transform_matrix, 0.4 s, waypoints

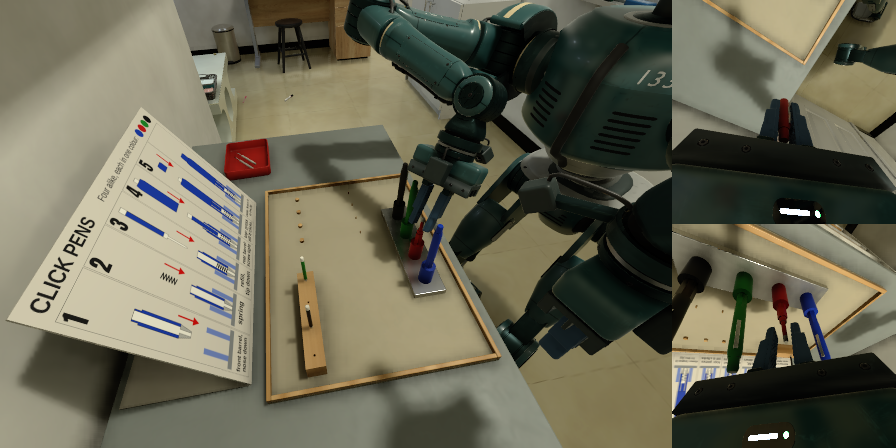R 418 -45 113, 44 10 -89, -22 98 1, 20. L 486 210 199, 1 0 -100, -99 10 -1, 14. Base. Camera 737 210 503, -34 -61 -72, -85 52 -3
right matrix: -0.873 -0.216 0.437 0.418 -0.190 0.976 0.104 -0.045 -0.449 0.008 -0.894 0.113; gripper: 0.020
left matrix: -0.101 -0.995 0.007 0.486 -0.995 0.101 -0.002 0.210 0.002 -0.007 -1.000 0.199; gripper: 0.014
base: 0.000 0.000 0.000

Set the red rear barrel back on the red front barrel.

right matrix: -0.894 -0.199 0.401 0.416 -0.172 0.980 0.103 -0.056 -0.414 0.023 -0.910 0.184
left matrix: -0.101 -0.995 0.007 0.485 -0.995 0.101 -0.002 0.206 0.002 -0.007 -1.000 0.199; gripper: 0.008
